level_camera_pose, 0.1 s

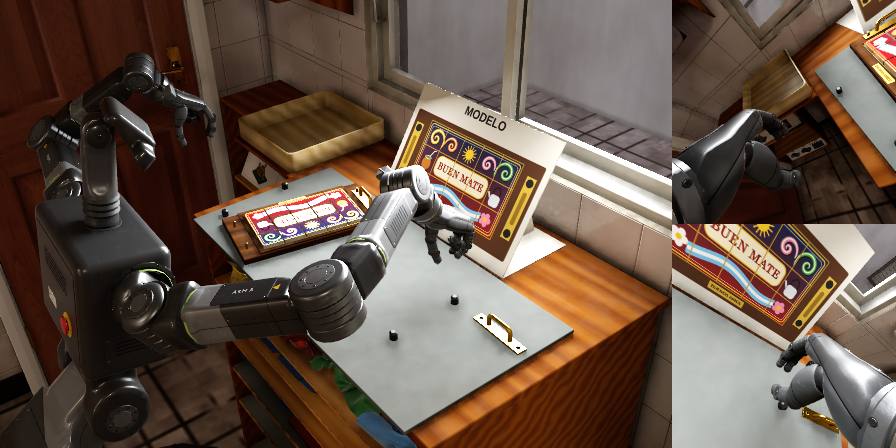R 164 843 1167, 0 100 0, 88 0 48, 27, tips 15 26 124, 23 67 125, 6 68 126, -10 41 66, -22 39 59. L -402 777 1632, 0 100 0, -78 0 -63, 58, tips 15 -10 125, 24 -84 125, 7 -83 125, -10 -40 66, -21 -39 60. Base. Camera 1811, -4 54 84, 100 7 0
R541711542500600500588500548027t500500500i500500500m500500500r500500500l500500500 L400694658500600500422500437058t500500500i500500500m500500500r500500500l500500500 B500500500

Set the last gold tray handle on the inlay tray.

R548711527500600500587500549026m500500499
